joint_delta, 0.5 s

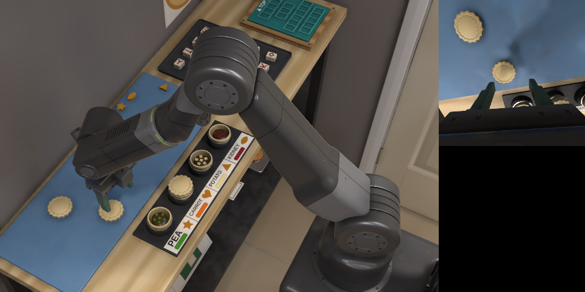R joints -19 46 84 0 50 26, 573 109 71, 0 0 -100, -11 -99 0, 66. Torso joints 508. Base. Camera 13 663 1226, 29 -54 -79, -88 -48 0

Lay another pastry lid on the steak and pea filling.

R490540470500491508500
